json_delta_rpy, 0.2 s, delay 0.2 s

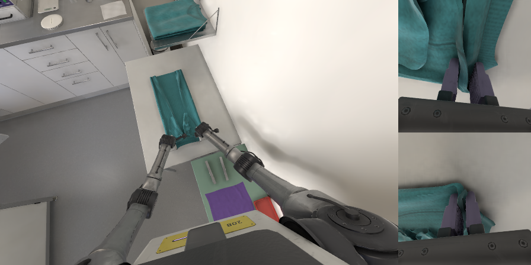R 476 -91 16, 11 1 -99, -99 -9 -11, 8. L 454 118 17, 11 1 -99, -99 -9 -11, 20. Base. Head -14 72. Camera 210 -12 933, 30 -7 -95, -23 -97 0

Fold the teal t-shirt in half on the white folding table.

{"right": {"grip": 0.07}, "left": {"position": {"x": 0.3, "y": 0.4, "z": -0.7}, "rotation": {"roll": -0.2, "pitch": 0.0, "yaw": 0.0}, "grip": 0.06}}
